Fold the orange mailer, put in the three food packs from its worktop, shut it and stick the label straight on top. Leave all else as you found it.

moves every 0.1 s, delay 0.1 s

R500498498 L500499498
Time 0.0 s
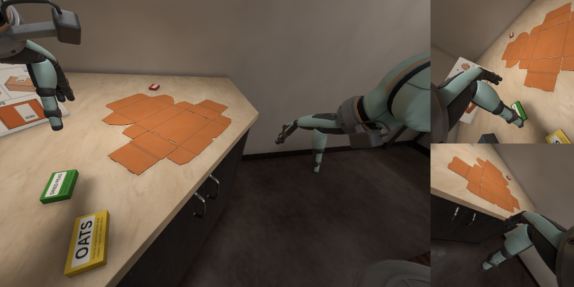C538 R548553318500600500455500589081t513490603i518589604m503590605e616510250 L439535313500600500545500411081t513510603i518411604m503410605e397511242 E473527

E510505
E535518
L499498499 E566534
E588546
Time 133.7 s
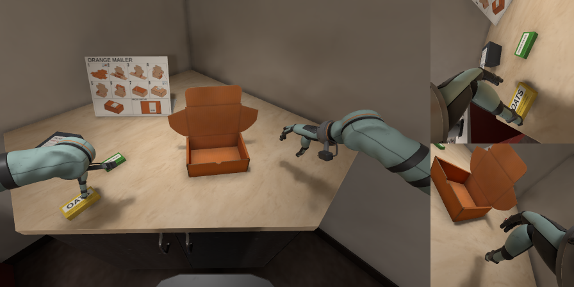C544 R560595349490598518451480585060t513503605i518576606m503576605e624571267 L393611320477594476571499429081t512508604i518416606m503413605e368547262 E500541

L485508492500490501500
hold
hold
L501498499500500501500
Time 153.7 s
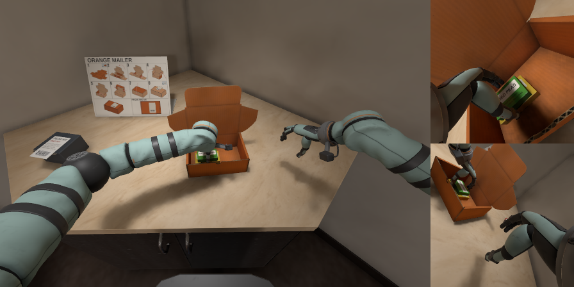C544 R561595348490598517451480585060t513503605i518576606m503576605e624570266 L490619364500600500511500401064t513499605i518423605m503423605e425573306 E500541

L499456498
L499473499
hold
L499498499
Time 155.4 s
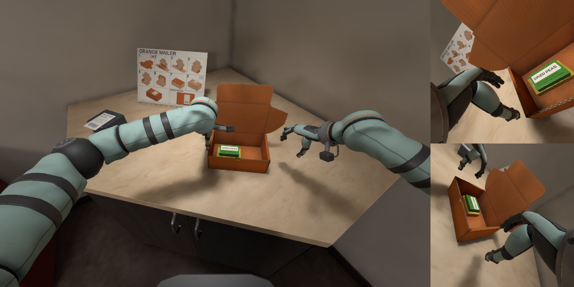C544 R561595348490598517451480585060t513503605i518576606m503576605e624570266 L490603364500600500511500401064t513499605i518422605m503422605e425565308 E500541

B485475574
B485474577
B485473580
B484473581
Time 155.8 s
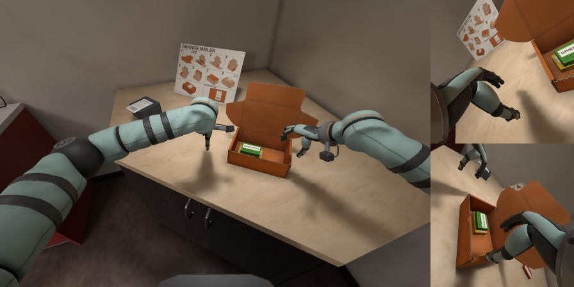C544 R561595348490598518451480585060t513503605i518576606m503576605e624570266 L490603364500600500511500401064t513499605i518422605m503422605e425565308 E500541

B484473581
B484473580
B485473579
B485474577
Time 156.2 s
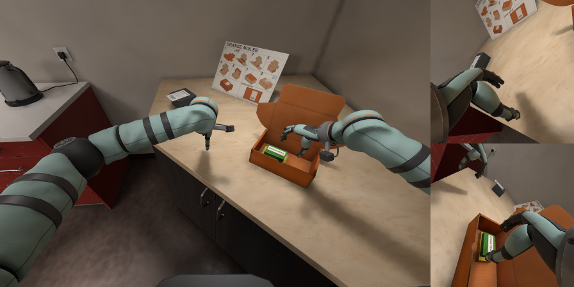C544 R561595348490598517451480585060t513503605i518576606m503576605e624570269 L490603364500600500511500401064t513499605i518422605m503422605e424565305 E500541

B485476574
B486477569
B487478564
B488480559
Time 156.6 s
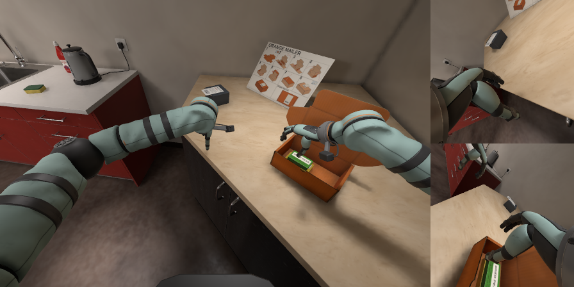C544 R560595348490598517451480585060t513503605i518576606m503576605e623571266 L490603364500600500511500401064t513499605i518422605m503422605e425565308 E500541

B489483553
B491485547
B492487540
B493489532
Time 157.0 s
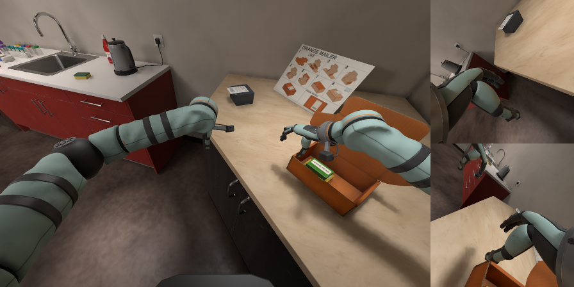C544 R560595348490598518451480585060t513503605i518576606m503576605e623571267 L490603364500600500511500401064t513499605i518423605m503422605e424565309 E500541

B495492524
B497495517
B498497508
hold
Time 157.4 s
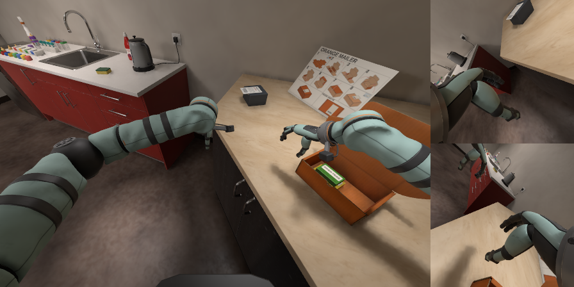C544 R560595348490598518451480585060t513503605i518576606m503576605e623571267 L489603364500600500511500401064t513499605i518422605m503422605e424565308 E500541

hold
hold
E491498
E466493
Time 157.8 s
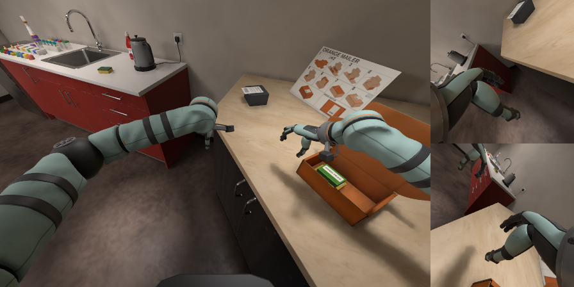C544 R560595348490598517451480585060t513503605i518576606m503576605e624570266 L490603364500600500511500401064t513499605i518422605m503422605e425565308 E500541

E433488
E401482
E380478
E374477
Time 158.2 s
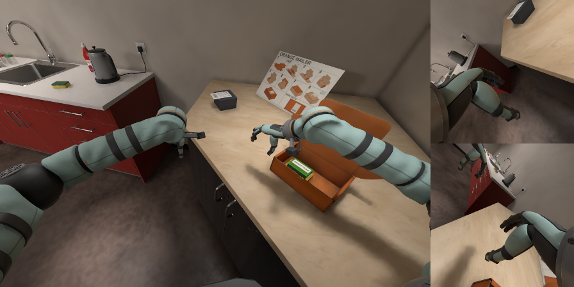C542 R531596359486598515432480571060t513503605i518576606m503576605e612571294 L459604358500600500534500406064t513499605i518423605m503422605e408566288 E486539

E384479
E410484
E445490
hold
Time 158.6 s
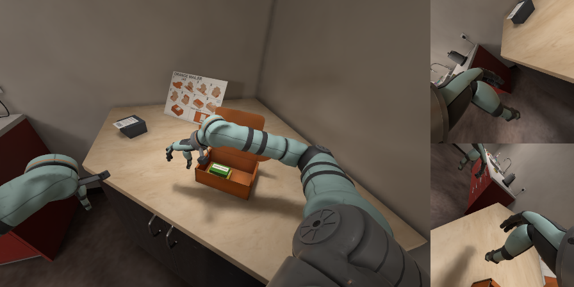C535 R459598356481598505405480525060t513503605i518576606m503576605e562574342 L398606317500600500578500437064t513499605i518423605m503422605e391569232 E455533

hold
hold
hold
hold
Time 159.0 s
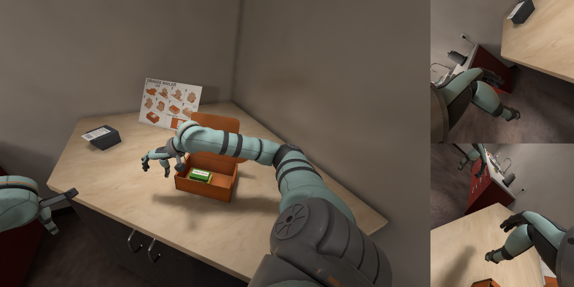C534 R452598353480598504404480520060t513503605i518576606m503576605e555574345 L393606311500600500582500442064t513499605i518422605m503422605e391569225 E452532

hold
R506476503500504500500t500496500i500504500m500504500
R512454507499507499500
R514446508499508499500
R514446508499508499500
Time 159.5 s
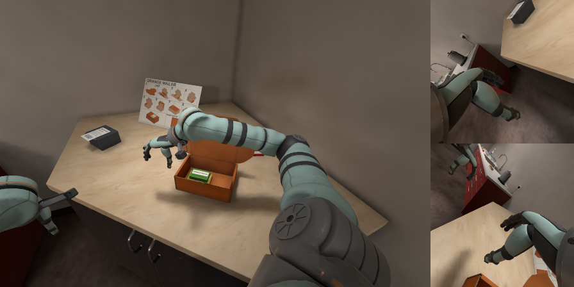C534 R456586356481598505406481527067t513500605i518579606m503579605e557567346 L393606311500600500581500442064t513499605i518422605m503422605e391569225 E452532

R514447508499509499500
R514447508499509499500
R514447509499508499500
R515448510499508499500
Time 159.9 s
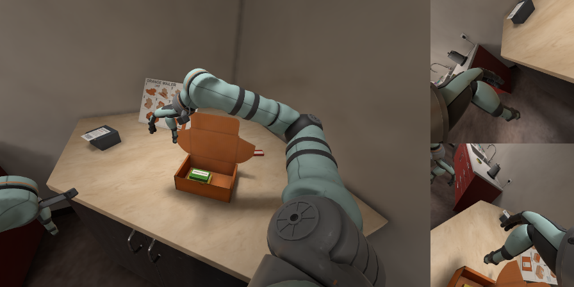C534 R462563360484598506410483539068t513499605i518579606m503579605e559551347 L393606311500600500582500442064t513499605i518422605m503422605e391569225 E452532

R520452513499509499500
R526457517499510499500
R533466521499510499500
R539476525499510499500
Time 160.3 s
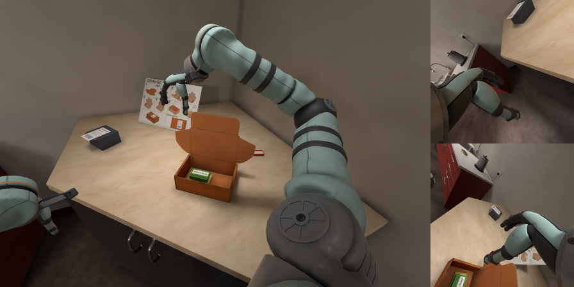C534 R472543368486599506416485552068t513499605i518579606m503579605e562539345 L393606311500600500581500442064t513499605i518422605m503422605e391569225 E452532

R542486528499509499500
R543493530499509498500
R544497530500509498500
R544498529500509499500
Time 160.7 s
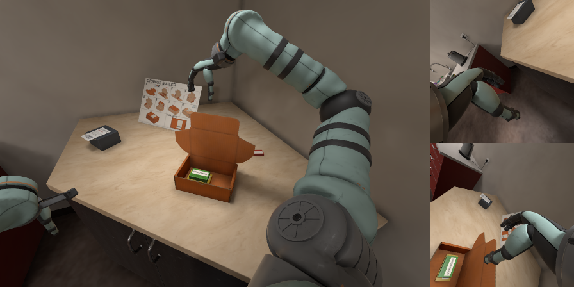C534 R490538381488599505424488564068t513499605i518579606m503579605e572532337 L393606311500600500581500442064t513499605i518422605m503422605e391569225 E452532

R544498529500508499500
R544498529499508498500
R544499529499509498500
R544499530500509499500
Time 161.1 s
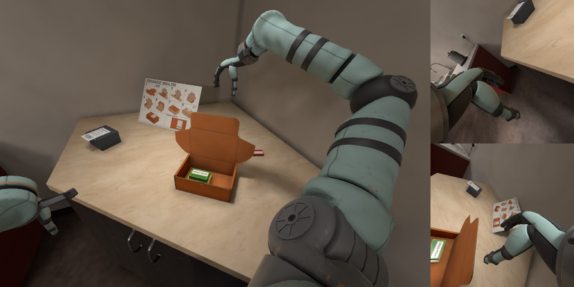C534 R510538395490599505432490573068t513499605i518579606m503579605e579522328 L393606311500600500582500442064t513499605i518423605m503422605e391569226 E452532

R544499530500509499500
R544500529499509498500
R543505529499509498500
R541512528499509498500
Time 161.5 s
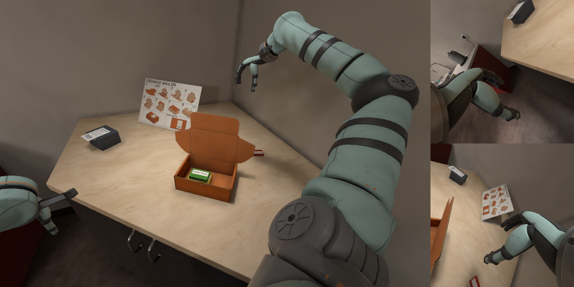C534 R530538409492600505443491582068t513499605i518579606m503579605e579522327 L393606311500600500581500442064t513499605i518423605m503422605e391569225 E452532

R537523525499510498500
R531533521499511498500
R523542515499510498500
R516549510499509498500
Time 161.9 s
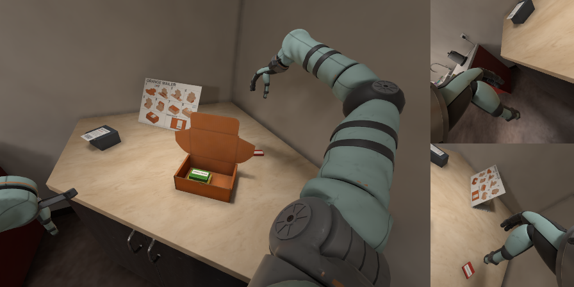C534 R545550420494600504456494589068t513499605i518579606m503579605e578525330 L393606311500600500581500442064t513499605i518423605m503422605e391569225 E452532

R513551507499509498500
R511551505499509499500
R510551505499509499500
R510551506500508499500
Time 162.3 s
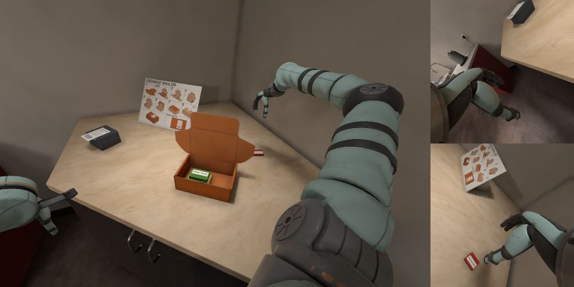C534 R551574425497600502468497595068t513499605i518579606m503579605e579526330 L393606311500600500582500442064t513499605i518422605m503422605e391569225 E452532

R510551506500508499500
R510551505499508499500
R510550505499508499500
R511550505499509499500
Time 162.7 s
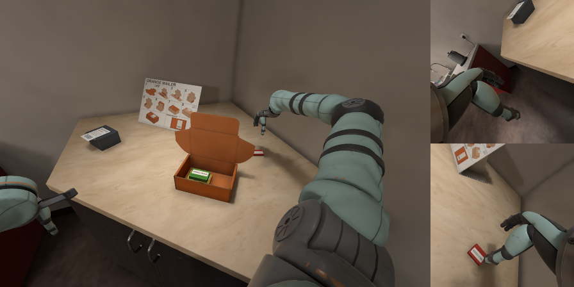C534 R555597428498600501480499598068t513499605i518579606m503579605e578535334 L393606311500600500581500442064t513499605i518423605m503422605e391569225 E452532

R511550506500509499500
R509547505500508499500
R505528503500505499500
hold
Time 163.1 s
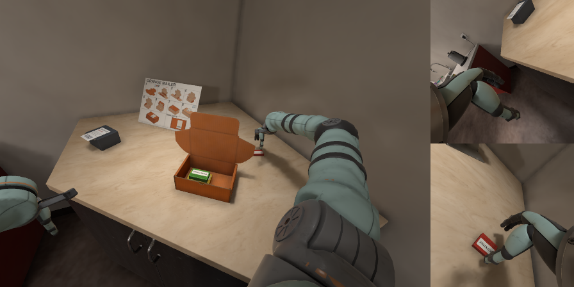C534 R559619431499600500492500600068t513499605i518579606m503579605e576550338 L393606311500600500581500442064t513499605i518422605m503422605e391569225 E452532

hold
R500497497
hold
hold
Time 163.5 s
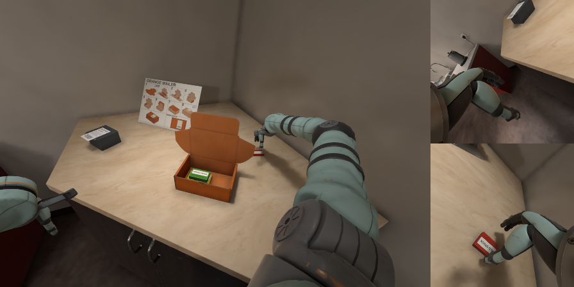C534 R560620431500600500493500600068t513499605i518579606m503579605e575551339 L393606311500600500582500442064t513499605i518423605m503422605e391569225 E452532

hold
hold
R499497498
R499496498
hold
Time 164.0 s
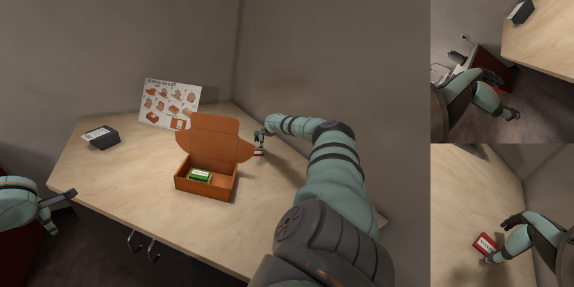C534 R560620431500600500493500600068t513499605i518579606m503579605e575551339 L393606311500600500581500442064t513499605i518422605m503422605e391569225 E452532

hold
R500498498
hold
R501504498t500504500i500496500m500494500
R504514499500501500500t500510500i500490500m500489500
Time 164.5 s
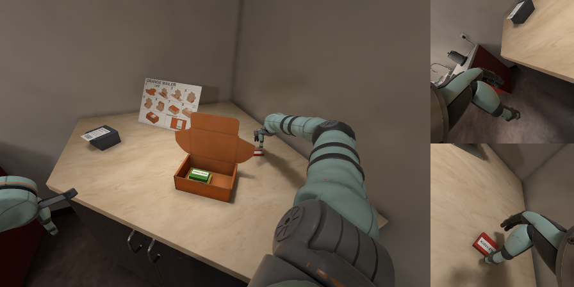C534 R560620431500600500493500600066t513500605i518579606m503578605e575552339 L393606311500600500582500442064t513499605i518422605m503422605e391569225 E452532

R505519500t500510500i500490500m500488500
R504519500t500509500i500490500m500488500
R502518499t500509500i500489500m500489500
R501516499t500509500i500490500m500495500
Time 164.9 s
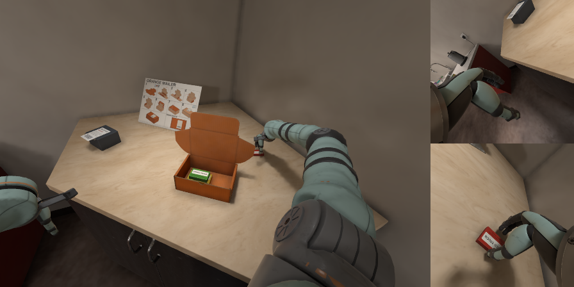C534 R561629431500600500494500600043t513510605i518567606m503565605e574557340 L393606311500600500582500442064t513499605i518423605m503422605e391569225 E452532

R500511498t500508500m500496500
Rt500501499i500497499
Rt501505499i500495499
R500507498t501504499m500497500
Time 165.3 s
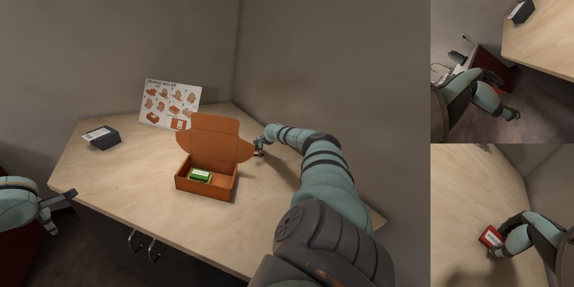C534 R562631433500600501494499600034t513515605i518562606m503561604e573561341 L393606311500600500582500442064t513499605i518422605m503422605e391569226 E452532

hold
Ri500496499
R500506497
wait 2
R500502498t500503500i500498500m500499501
R500498499t500501500i500500501m500499500
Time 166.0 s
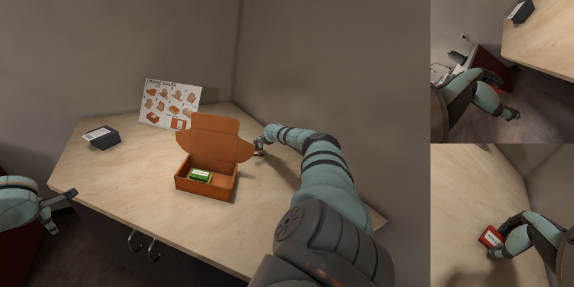C534 R562631433500600501494499600034t513514604i518561605m503560604e572561341 L393606311500600500582500442064t513499605i518422605m503422605e391569226 E452532

R501494499499499500500t500499500i500501500m500501500
R501491499t500498500i500502500m500502500
R500491499t500497500i500503500m500503500
Rt500493500i500509500m500509501
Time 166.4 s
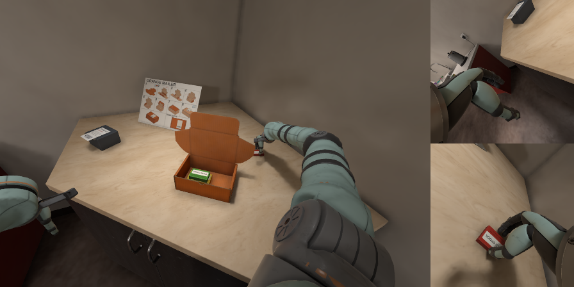C534 R562630432500600500493500600036t513513605i518562606m503561604e572560340 L393606311500600500581500442064t513499605i518422605m503422605e391569225 E452532

Rt500491500i500512500m500512501
Rt500493500m500510501
hold
Rt500499500
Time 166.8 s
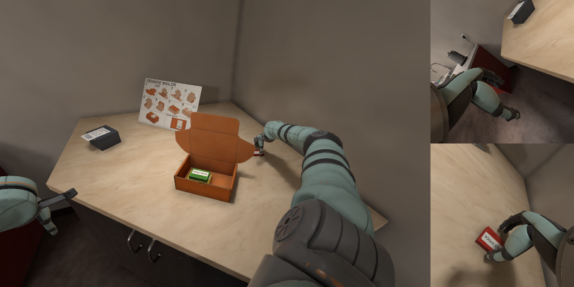C534 R562629432500600500493500600056t512504605i518574606m503573605e573560340 L393606311500600500582500442064t513499605i518422605m503422605e391569225 E452532

Rm500501500
Rm500501500
R500498498
R500503498
R500507498
R500509498
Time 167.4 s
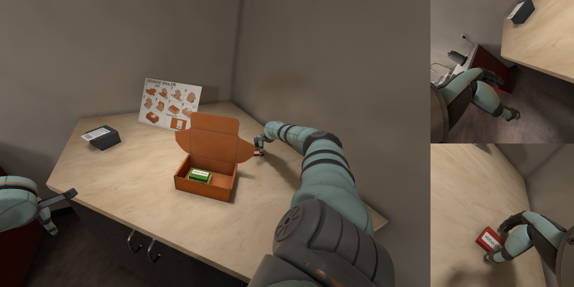C534 R562630432500600500493500600058t512504605i518575606m503574605e572560341 L393606311500600500581500442064t513499605i518422605m503422605e391569225 E452532

R500509497
R500505497
R500500498
hold
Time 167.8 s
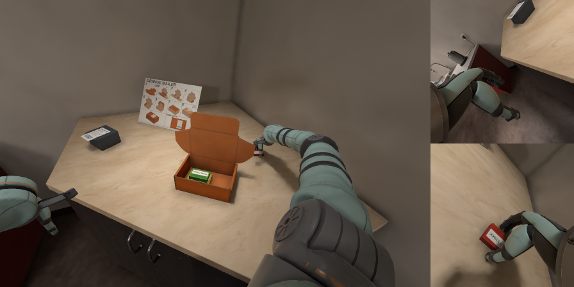C534 R562634432500600500493500600058t512504605i518575606m503574605e572563341 L393606311500600500582500442064t513499605i518423605m503422605e391569225 E452532

hold
Rt500502500i500499500m500497501
Rt500508500i500493500m500492500
Rt500511500i500489500m500488500
Rt500511500i500489500m500488500
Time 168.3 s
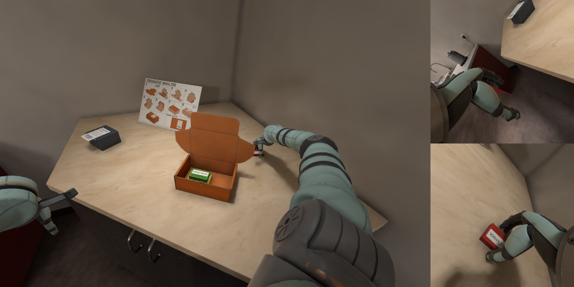C534 R562634433500600500493500600054t512506605i518573606m503573605e571563341 L393606311500600500582500442064t513499605i518422605m503422605e391569225 E452532

Rt500511500i500489500
Rt500505500i500494500m500495500
Rt500499500i500498500m500499500
Rt501504499i500496499m500498499
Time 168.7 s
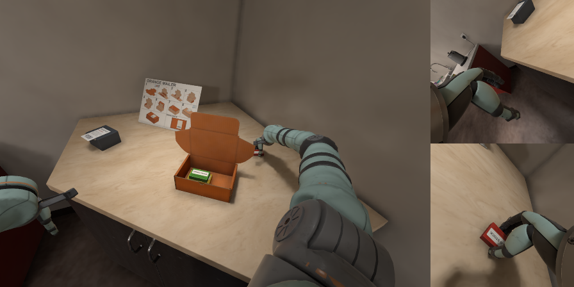C534 R562633433500600500493500600037t512514605i518563606m503563606e571563341 L393606311500600500582500442064t513499605i518422605m503422605e391569226 E452532

Rt501509499i500494499m500497499
Rt501512498i500493498m500496499
hold
Rt500512498i500492499m500494499
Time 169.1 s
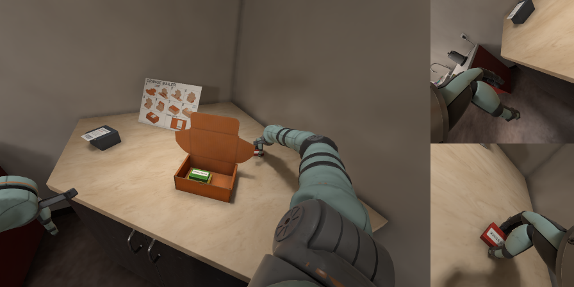C534 R562634433500600500493500600036t513514605i518562605m503562605e571563341 L393606311500600500582500442064t513499605i518422605m503422605e391569226 E452532

hold
hold
hold
R500482498
R500464496
